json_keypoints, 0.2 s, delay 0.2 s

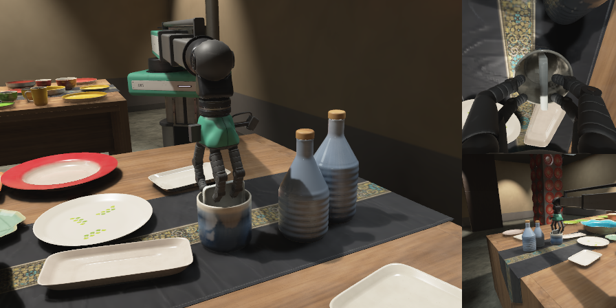R 847 526 866, 0 0 -100, 67 75 0, 42, tips 18 -29 147, 18 29 146, -18 29 146, -18 -29 146. Camera 1540 805 1173, -90 -32 -30, -33 94 -3
{"arm": {"points": [846.5, 525.6, 986.1, 825.9, 502.5, 866.1, 867.2, 548.6, 866.1], "thumb": [18.4, -29.3, 146.7], "index": [18.4, 28.6, 146.3], "middle": [-18.4, 28.6, 146.3], "ring": [-18.4, -28.5, 146.3]}}

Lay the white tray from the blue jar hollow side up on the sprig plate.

{"arm": {"points": [843.4, 530.5, 986.2, 829.1, 514.0, 866.2, 857.7, 546.9, 866.2], "thumb": [18.4, -22.8, 146.5], "index": [18.4, 23.7, 146.1], "middle": [-18.4, 23.7, 146.1], "ring": [-18.4, -23.7, 146.1]}}
